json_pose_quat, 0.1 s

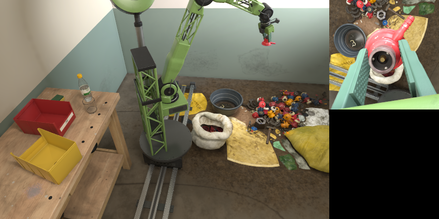R 831 -61 1091, 35 3 -94, 7 -100 0, 41. Base. Camera -293 -1410 1948, 16 72 -68, 96 -29 -8
{"arm": {"position": [0.831, -0.061, 1.091], "rotation": [0.007, -0.983, -0.036, -0.180], "gripper": 0.041}, "base": [0.000, 0.000, 0.000]}

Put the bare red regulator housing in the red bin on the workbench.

{"arm": {"position": [0.831, -0.061, 1.092], "gripper": 0.029}, "base": [0.000, 0.000, -0.038]}
